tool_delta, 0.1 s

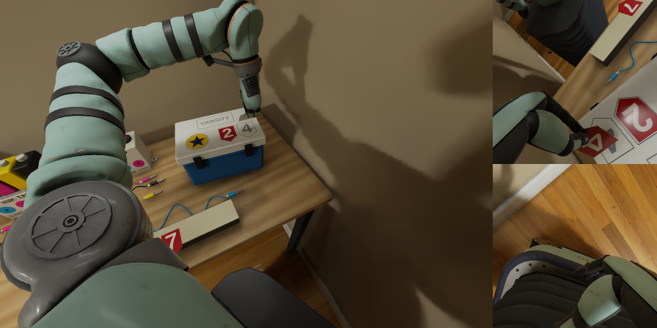R 168 943 -211, -46 45 76, 14 89 -44, 81, tips 13 -10 103, 18 89 104, 3 90 105. L -19 299 429, -12 87 48, -36 -49 80, 0, tips 13 -33 104, 14 -42 105, 5 -38 52. Base. Head 36 44. Camera 1347, -6 77 63, 100 8 0

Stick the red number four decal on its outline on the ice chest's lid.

R500500500500500500500t500500500i500500500m500500500 L504505522499499501500t503493497i501507497m500500501 B500500500
